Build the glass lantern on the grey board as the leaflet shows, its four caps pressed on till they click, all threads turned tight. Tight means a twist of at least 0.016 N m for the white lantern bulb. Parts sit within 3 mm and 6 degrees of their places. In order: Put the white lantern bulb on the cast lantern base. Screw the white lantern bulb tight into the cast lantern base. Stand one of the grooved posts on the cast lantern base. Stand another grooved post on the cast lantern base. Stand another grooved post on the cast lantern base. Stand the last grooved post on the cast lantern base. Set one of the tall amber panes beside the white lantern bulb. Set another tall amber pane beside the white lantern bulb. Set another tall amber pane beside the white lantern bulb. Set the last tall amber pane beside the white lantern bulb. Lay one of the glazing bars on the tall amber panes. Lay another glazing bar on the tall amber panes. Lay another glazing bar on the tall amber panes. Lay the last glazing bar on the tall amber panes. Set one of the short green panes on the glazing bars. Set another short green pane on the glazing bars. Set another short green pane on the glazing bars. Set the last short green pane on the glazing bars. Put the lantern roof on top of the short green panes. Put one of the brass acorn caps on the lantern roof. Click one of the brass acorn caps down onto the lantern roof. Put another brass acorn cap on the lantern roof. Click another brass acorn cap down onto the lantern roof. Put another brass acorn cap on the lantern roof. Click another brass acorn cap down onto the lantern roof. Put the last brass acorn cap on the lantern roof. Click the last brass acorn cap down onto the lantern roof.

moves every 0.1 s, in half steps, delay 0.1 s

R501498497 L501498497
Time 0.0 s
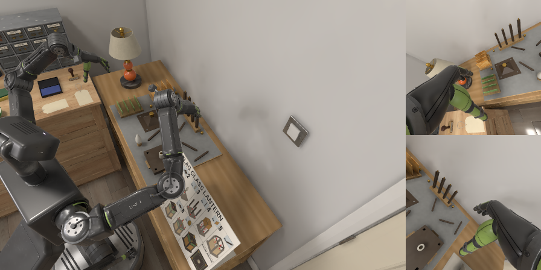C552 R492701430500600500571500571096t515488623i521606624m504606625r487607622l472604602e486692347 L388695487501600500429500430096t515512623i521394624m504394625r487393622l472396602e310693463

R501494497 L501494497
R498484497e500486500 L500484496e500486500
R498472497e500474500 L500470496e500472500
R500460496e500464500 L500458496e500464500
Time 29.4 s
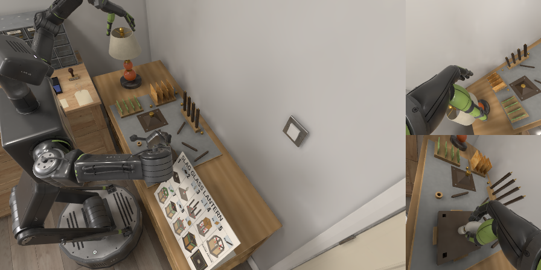C552 R464754428500600497513503599025t515525624i524563625m506566626r491540558l479540553e476660345 L415657523501600499413500451096t515512623i521394624m504394625r487393622l472396602e334655520

R500500494500600497500t501512497i499495499m499490496r499501499l500501498
R500500494501610496500i499494499m499488496r500501499e503560551
R499500496501608496500i499493498l500501499e501530581
R499500496500608497500i499492498r500501499
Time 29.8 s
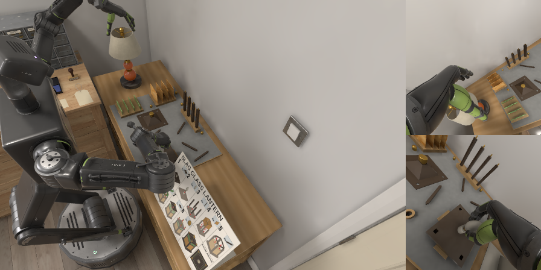C552 R465754428501600498577501564024t517527624i524565625m506567626r490542557l478541551e477676346 L415657523501600499413500451096t515512623i521394624m504394625r487393622l472396602e334655520

R497500494500608497500r500501499
R496500493500608497500e481534592
R494500494499606499500e478496595
R494500494499608499500t497511497i499493498e476484589
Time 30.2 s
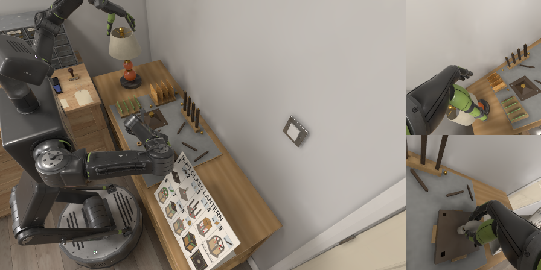C552 R465754428500600499599500488024t517526624i524565625m506566626r490542556l478542551e475683365 L416657523500600499413500451096t515512623i521394624m504394625r487393622l472396602e334655520

R492500494497608497500e473478580
R492500494499608499500e473484569
R493500496500608497500e477492551
R493500496500608497500e481498535
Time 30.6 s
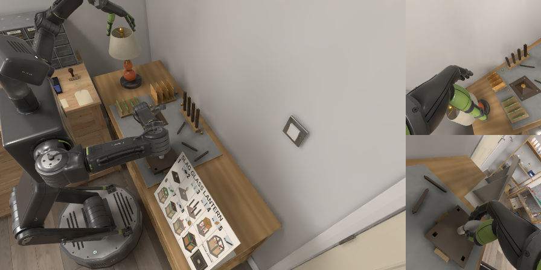C552 R466754428501600498559498419024t518526624i524565625m506566626r490542556l478542551e470678381 L416657523500600499413500451096t515512623i521394624m504394625r487393622l472396602e334655520

R492498497500608500500t495511497i499494498e487504524
R492500497500606500500e494516508
R492500500501608499500
R492500500501608499500
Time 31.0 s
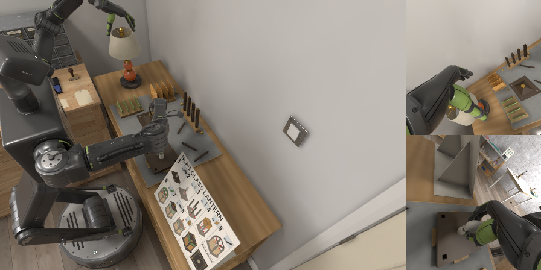C552 R466755427502600497481498402024t517525624i525564625m506565626r490542556l478542551e468679386 L416657522500600499413500451096t515512623i521394624m504394625r487393622l472396602e334655520

R492500500503608500500
R493500501504608499500
R493500501503608497500
R494500503501604499500t496513497i499496500m500491496
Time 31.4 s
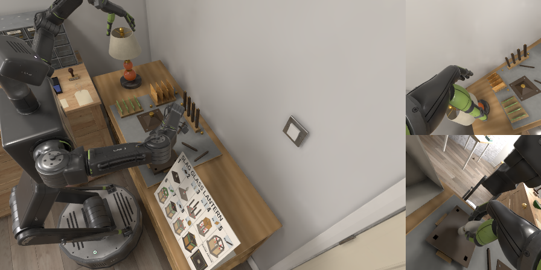C552 R465755427502600498415500447024t516525624i524563625m506565626r490542556l478542551e471684377 L415657522501600499413500451096t515512623i521394624m504394625r487393622l472396602e334655520

R496500501503596500500
R497500503503574500500
R499500501501550499500
R499500501501532499500
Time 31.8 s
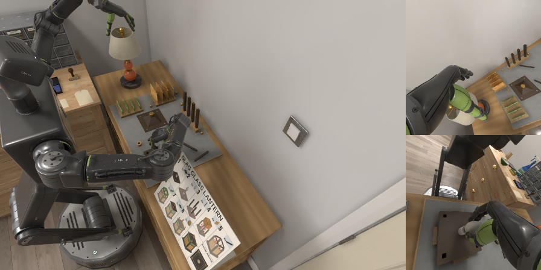C552 R465755427501600497400501508024t514524624i524562625m506565626r490542556l478542551e476685362 L415657522501600499413500451096t515512623i521394624m504394625r487393622l472396602e334655520

R499500501503522500500
R499500501503512500500
hold
Rt500515497i499498499
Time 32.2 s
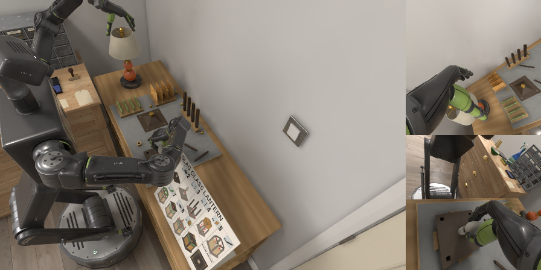C552 R464755427501600498402501522024t514524624i524562625m506565626r490542556l478542551e476685356 L415657522501600499413500451096t515512623i521394624m504394625r487393622l472396602e334655520

hold
R499498499500500500500
hold
hold
hold
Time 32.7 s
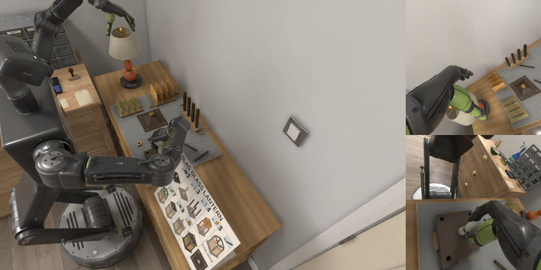C552 R465755427500600497402501522024t514524624i524562625m506565626r490542556l478542551e476685356 L415657522500600499413500451096t515512623i521394624m504394625r487393622l472396602e334655520

R500498497
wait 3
R499498501t500513497
R499500501t500506499i500499500m500496499
R499500501t500499500i500501500m500501500
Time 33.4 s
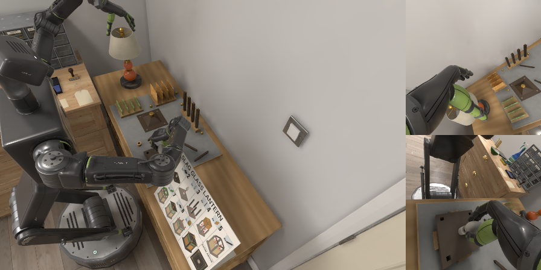C552 R465755427501600497402501522025t515524624i524563625m506565626r490542556l478542551e476685356 L415657522501600499413500451096t515512623i521394624m504394625r487393622l472396602e334655520

R499500501501496499500t499497500i500503500m500503500
R500500500500476500500t499496500i500505500m500505500
R499500499500452503500t499493500i500511500m500510500r500498502l500499501
R499498499500426503500i500509500m500508500r500498506l501498505
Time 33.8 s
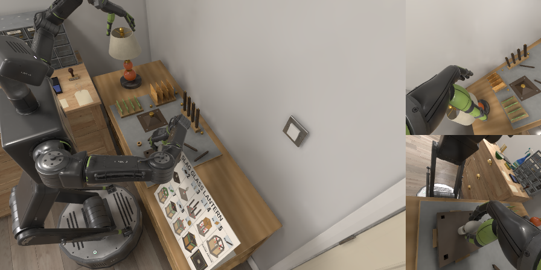C552 R465755427501600498400501509032t514521625i524567625m506569626r490542556l478542551e476685359 L415657522501600499413500451096t515512623i521394624m504394625r487393622l472396602e334655520

R500498497500404500500t500499500m500504500l500499504
R499496499499394501500t501502500l500499503
R499496499499392501500r500500502l500500502
R499498496499394501500r500500502
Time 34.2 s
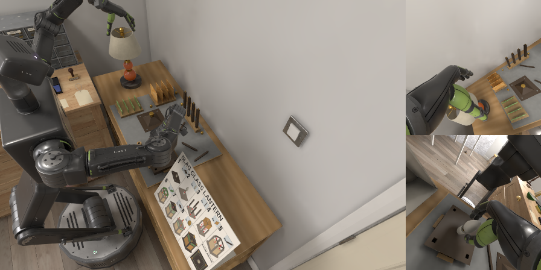C552 R464755428501600498420499440042t515518625i524575625m506575626r490540562l478540555e472685375 L415657523500600499413500451096t515512623i521394624m504394625r487393622l472396602e334655520

R499498496499392501500r500500502l500500502
R500498497499394501500r500500502
R500498497499394501500r500500502l500500502
R500498497500394503500r500500502
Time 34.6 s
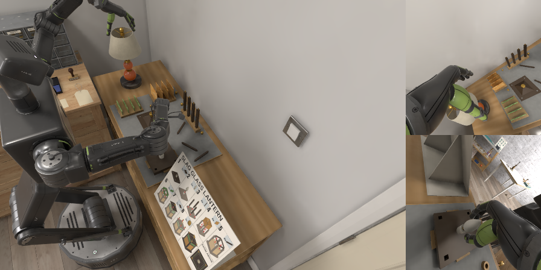C552 R465755427501600498489498401041t515519625i524575625m506575626r490540564l478540557e468682385 L415657522501600499413500451096t515512623i521394624m504394625r487393622l472396602e334655520

R499498499500394503500e501464501
R500498497499396501500
R500498497499396501500l501499501
R500496497500396503500
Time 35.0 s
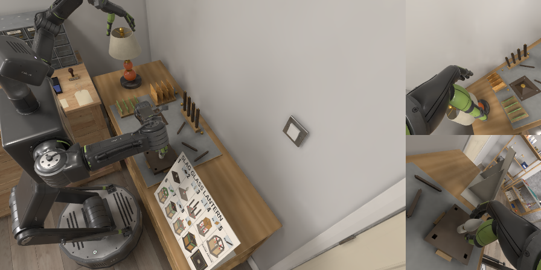C552 R465755428501600498565498424041t515519625i524575625m506575626r490540566l478540559e469674385 L415657522501600499413500451096t515512623i521394624m504394625r487393622l472396602e334655520

R499498496500394503500e519476456
R499498496499394501500
R500498497500394503500
R500498500500394503500
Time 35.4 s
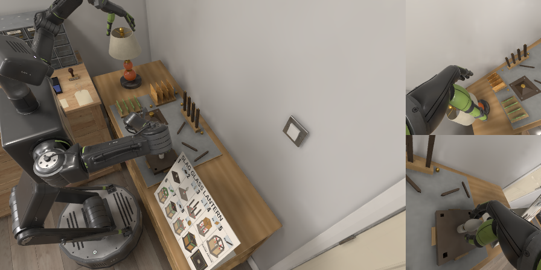C552 R465755427501600498600499497041t515519625i524575625m506575626r490540566l479539559e472668376 L415657522501600499413500451096t515512623i521394624m504394625r487393622l472396602e334655520

R499498499500396503500e517478418
R497498497500396503500e520508393
R500498497500398503500e516532383
R503500497501400504500
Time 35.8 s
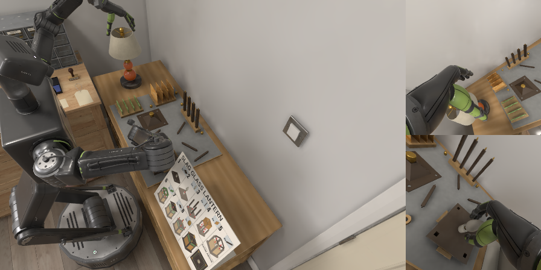C552 R464755427501600497571502570041t515519625i524575625m506575626r490540566l479539559e476664357 L415657522501600499413500451096t515512623i521394624m504394625r487393622l472396602e334655520

R503500497501404504500
R503496500501424501500e493458493
R503496500501450501500e494472506
R503498500500466503500e496478513
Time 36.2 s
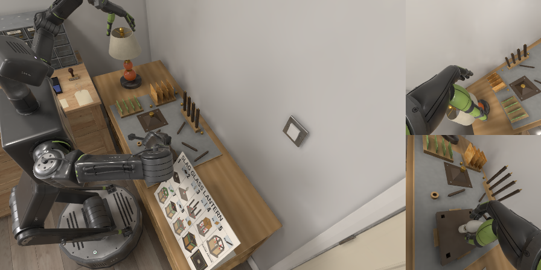C552 R464755427502600497520503598041t515519625i524575625m506575626r490540566l479539559e476660346 L416657522501600499413500451096t515512623i521394624m504394625r487393622l472396602e334655520

R503496500501476501500e496478516
R501496499501488501500
hold
R500498497500500500500
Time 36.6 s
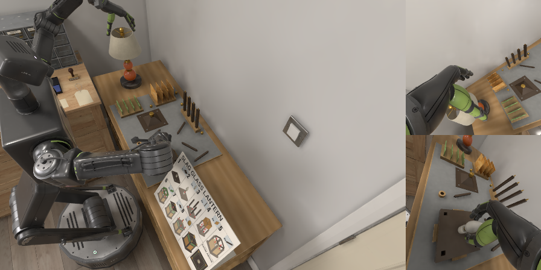C552 R465755427501600498500502600041t515519625i524575625m506575626r490540566l479539559e475655349 L415657522501600499413500451096t515512623i521394624m504394625r487393622l472396602e334655520

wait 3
Rt500506499i500495500m500494499
Rt500506499
Rt500505500m500494500
Rt500503500i500496500m500495500
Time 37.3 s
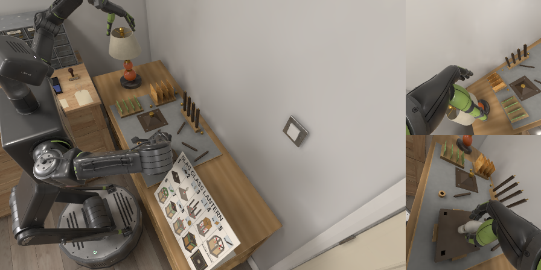C552 R465755427501600498500502600036t515521624i524572625m506572625r490540566l479539559e475655349 L415657522501600499413500451096t515512623i521394624m504394625r487393622l472396602e334655520

Ri500496500m500495500
Rt500499500i500496500m500499500
Ri500495500
Ri500495500
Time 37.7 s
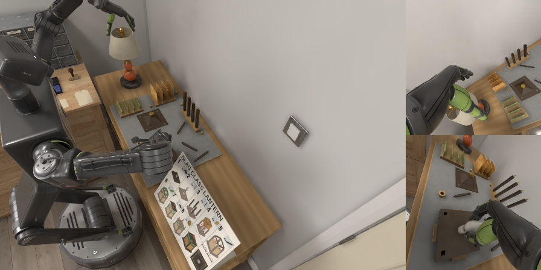C552 R465755427501600498500502600028t515524624i524567625m506567626r490540566l479539559e475655349 L415657522501600499413500451096t515512623i521394624m504394625r487393622l472396602e334655520

Rt500501500i500499500m500498499
Rt500506499i499498499m500496499r500500499l500500499
R499500496t501508499r500500497l500500497
Rt501508499i499497499m500495499l501500497
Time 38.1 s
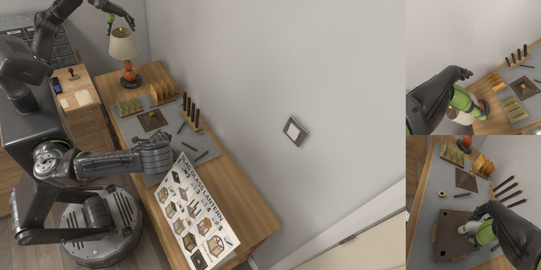C552 R465755428501600498500502600028t515523624i524565626m506567625r490540566l479539559e475655349 L415657522501600499413500451096t515512623i521394624m504394625r487393622l472396602e334655520

Rt501508498i499496499m500495498r500500497
Rr500500497l501501497
hold
Rt500507499i500496499r500500497
Rr500500497l500500498
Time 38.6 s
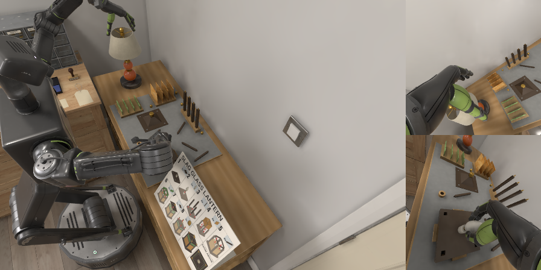C552 R465755427501600498500502600026t515525624i523565625m507567625r490540561l479540555e475655349 L415657522501600499413500451096t515512623i521394624m504394625r487393622l472396602e334655520

hold
hold
R497500497500522500500r499501498l500501498e510554462
R497502497500548500500
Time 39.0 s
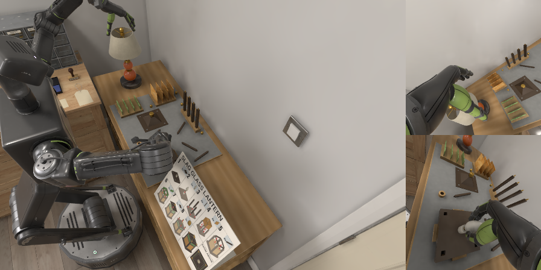C552 R465755428501600497502503600026t515525624i524565625m507566625r491540558l479540553e475655349 L415657522501600499413500451096t515512623i521394624m504394625r487393622l472396602e334655520

R500502494500576497500t502509498
R499500496501598496500t502509498i499496499m499494498r500502499l500501499
R499500496501608496500t502510498i499494499m499492498
R499500496501608496500t500509498i499493498e500542576
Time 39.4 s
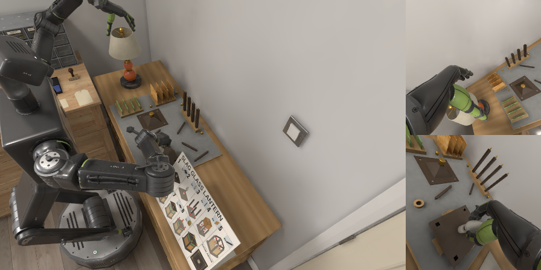C552 R465755428501600497560502580025t515527624i524566625m506568625r490542556l478541551e477674342 L415657522501600499413500451096t515512623i521394624m504394625r487393622l472396602e334655520

R499500496501610496500
R499500496500610497500m500492497
R497500494500608497500e483534590
R496500496500606497500e480502593
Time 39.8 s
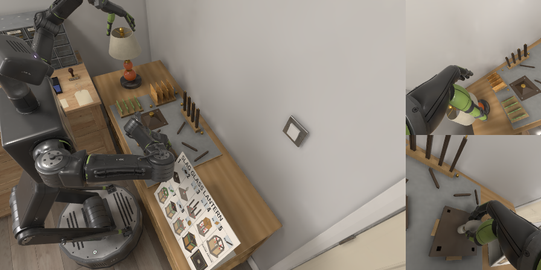C552 R465755428500600498599500510025t516527624i524566625m506567626r490542556l478542551e476683359 L415657523500600499413500451096t515512623i521394624m504394625r487393622l472396602e334655520

R496500496500608497500e476478595
R494500494499608499500e473470586
R494500494499610499500e473474572
R496500496500608497500e477484554
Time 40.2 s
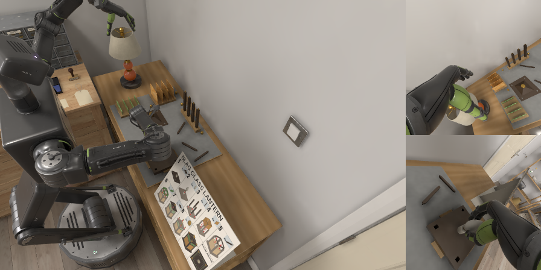C552 R465755428501600499582499443025t517527624i524566625m506567625r490542556l478542551e471681378 L415657522501600499413500451096t515512623i521394624m504394625r487393622l472396602e334655520

R494500497500608497500t497509497e480492540
R494498497500608497500
R494500497501608499500
R494500497501608499500
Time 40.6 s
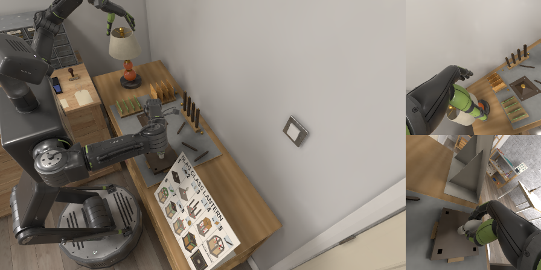C552 R465755427502600498504498400025t517526624i524565625m506566625r490542556l478542551e468679386 L416657522500600499413500451096t515512623i521394624m504394625r487393622l472396602e334654520

R493500499501608499500
R493500499501608499500t497511498i499495499m500495499
R496500499503608500500
R496500499503608500500
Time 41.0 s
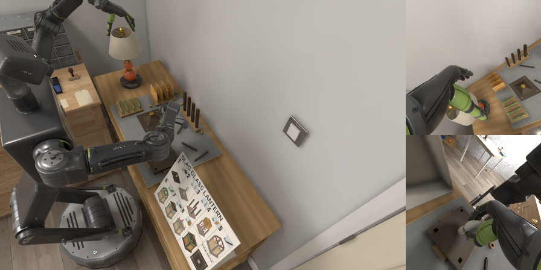C552 R465755427502600497430499429025t516525624i524564625m506565625r490542556l478542551e470685380 L415657522500600499413500451096t515512623i521394624m504394625r487393622l472396602e334655520

R494500500501606499500
R497500500501598499500
R497500500501578499500
R497500500501552499500
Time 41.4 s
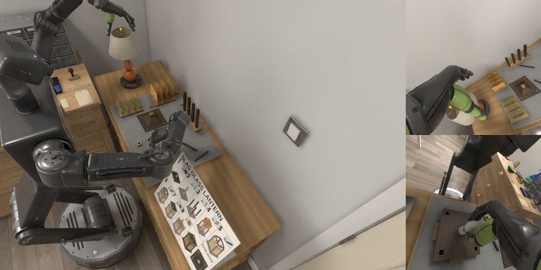C552 R465755427501600497400501497025t514524624i524563625m506565625r490542556l478542551e474687365 L415657522501600499413500451096t515512623i521394624m504394625r487393622l472396602e333655520

R497500500503536500500
R497500500503524500500
hold
R499500499500504500500
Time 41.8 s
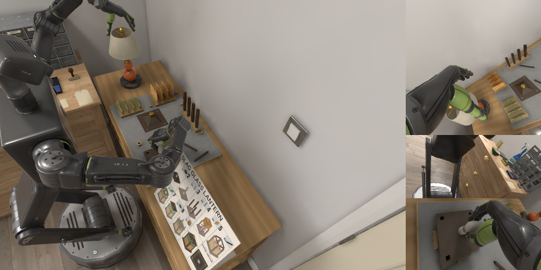C552 R465755427501600498402501521025t514524624i524563625m506565625r490542556l478542551e476688356 L415657522501600499413500451096t515512623i521394624m504394625r487393622l472396602e334655520

Rt500513497i499497499
hold
Rt500510498i499498499m500497498
Rt500503500i500499500m500499500
Rt500499500i500501500m500501500
Rt500497500i500503500m500503500
R499500499500496500500t500495500i500505500m500505500
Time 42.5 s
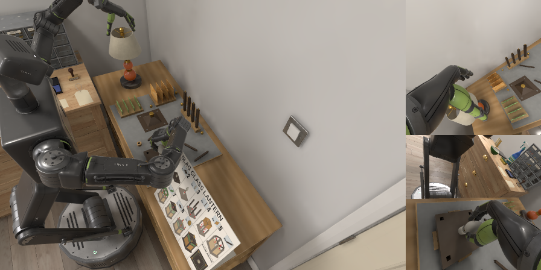C552 R465755427501600497403501522027t514523624i524564625m506566625r490542556l478542551e476688356 L415657522501600499413500451096t515512623i521394624m504394625r487393622l472396602e334655520

R499500499501476501500t500493500i500510500m500509500r500500503l500499503
R499498499501452501500t501495500r500499504
R500498497500424500500t501500500m500504500r500498507l501498506
R500498497499404501500r500499504l500499503
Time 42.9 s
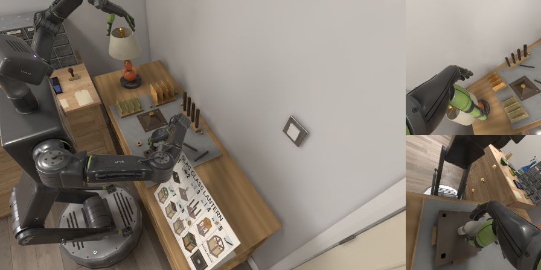C552 R464756427501600498400500496043t514516624i524574625m506575625r490542559l478541553e475688361 L415657522501600499413500451096t515512623i521394624m504394625r487393622l472396602e334655520

R499496499499394501500r500500503
R499496499499392501500r500500502l500500502
R500496497499394501500r500499503
R501498496499392501500r500500502
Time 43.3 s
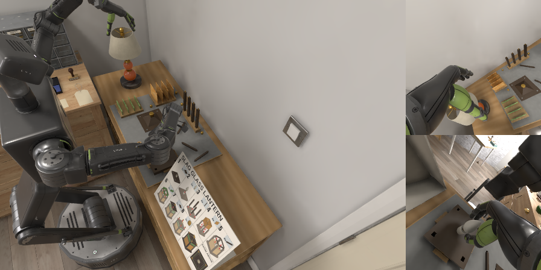C552 R464755428501600498433499426041t515519624i524575625m506575625r490541564l478540557e470687378 L415657523501600499413500451096t515512623i521394624m504394625r487393622l472396602e334655520

R500498497499392501500r500500502l500500502e486464540
R501496499499394501500
R500496497499392501500e496460516
R499498499500394503500l501500501
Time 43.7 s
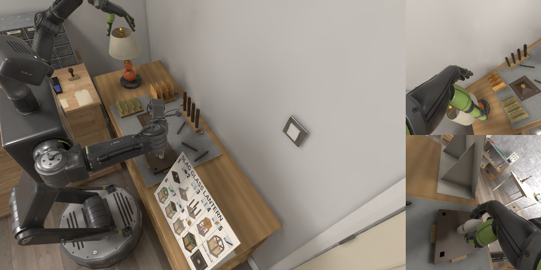C552 R465755428501600498509498400041t515519624i524575625m506575625r490541566l478539559e468680386 L415657522501600499413500451096t515512623i521394624m504394625r487393622l472396602e334655520

R500500497500394503500
R500498497500396503500
R500498497499394501500e513472473
R500498497499394501500e520482455
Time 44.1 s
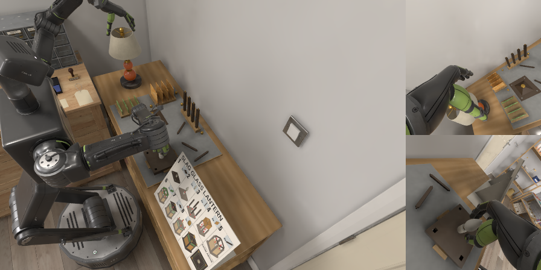C552 R465755428501600498579498439041t515519624i524575625m506575625r490541566l479539560e469672384 L415657522501600499413500451096t515512623i521394624m504394625r487393622l472396602e334655520

R499498499500394503500e526500435
R499498496500396503500
R500496497500394503500
R499498499500394503500
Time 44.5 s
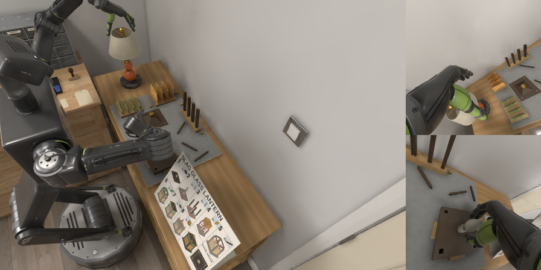C552 R465755427501600498599500516041t515519624i524575625m506575625r490541566l479539560e474669370 L415657522501600499413500451096t515512623i521394624m504394625r487393622l472396602e334655520

R499500499500394503500e515492404
R500498497500396503500e512516390
R501498496501398504500e503514407
R503498497501406504500
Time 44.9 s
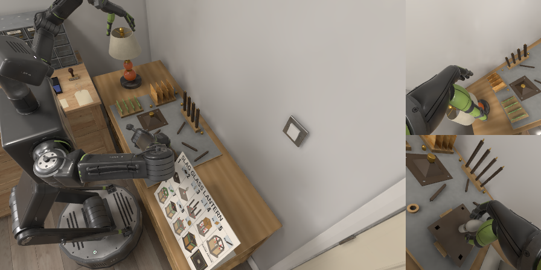C552 R464755427501600497563502577041t515519624i524575625m506575625r490541566l479539560e477666350 L415657522501600499413500451096t515512623i521394624m504394625r487393622l472396602e334655520

R503498500503426503500e496464487
R503496503501450501500e496472507
R503496500500466503500e496478513
R501496499501478501500
